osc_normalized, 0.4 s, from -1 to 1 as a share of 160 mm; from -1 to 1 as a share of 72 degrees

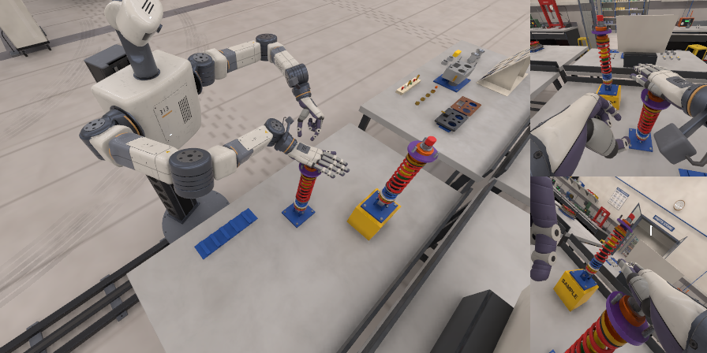R 638 113 312, 46 4 -88, 88 8 47, 30, tips 57 103 74, 27 143 97, 4 154 102, -18 145 97, -40 122 85. L 538 224 346, 6 -57 -82, -100 -9 -1, 20, tips 15 -22 124, 15 -72 125, 6 -44 74, -10 -40 66, -21 -39 60. Base. Camera 721 -455 987, -28 54 -80, 87 49 3

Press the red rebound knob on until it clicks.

[-0.042, -0.018, 0.314, 0.045, 0.079, -0.081, 0.38, 0.000, 0.000, 0.000, 0.000, 0.000, 0.000, 0.000, 0.000, 0.000, 0.000, 0.000, 0.000, 0.000, 0.000, 0.000, 0.000, 0.000, 0.000, 0.000, 0.000, 0.000, 0.58, 0.000, 0.000, 0.000, 0.000, 0.000, 0.000, 0.000, 0.000, 0.000, 0.000, 0.000, 0.000, 0.000, 0.000, 0.000, 0.000, 0.000, 0.000]
